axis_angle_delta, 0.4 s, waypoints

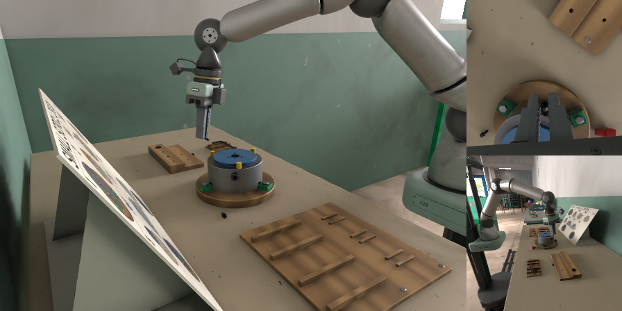R 588 -340 124, 16 -1 -99, -76 -64 -12, 9. Camera 905 367 348, -47 -82 -35, -86 50 -2

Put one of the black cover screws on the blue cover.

position: -1.1 4.6 7.1; rotation: -0.57 -0.76 0.32 29.9; gripper: 0.0
